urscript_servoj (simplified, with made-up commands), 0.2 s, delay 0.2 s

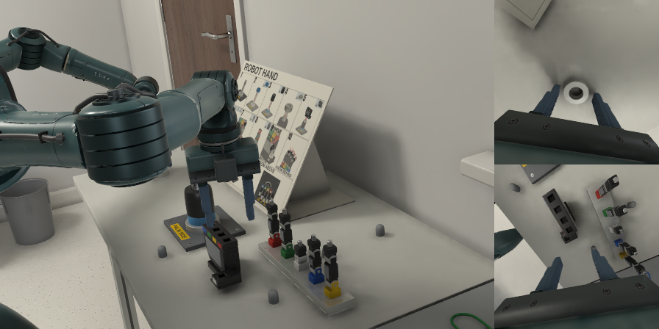R joints 111 73 -113 120 -87 84 -20, 380 -322 147, 1 0 -100, 91 -42 1, 56. L joints 97 41 -125 77 -77 62 -38, 534 294 23, 0 -1 -100, -94 -35 0, 61. Torso joints 316. Base. Camera -57 -1090 567, 50 79 -36, 82 -56 -10
right: servoj([1.9399, 1.2755, -1.9771, 2.0926, -1.5131, 1.4668, -0.3491])
right: rq_move(126)
left: servoj([1.6843, 0.7091, -2.1734, 1.3432, -1.3413, 1.0780, -0.6642])
left: rq_move(114)
set_torso([0.316])
set_base([0.000, 0.000, 0.0000])

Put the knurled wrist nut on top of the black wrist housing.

left: servoj([1.6657, 0.7010, -2.1726, 1.3282, -1.3448, 1.0637, -0.6666])
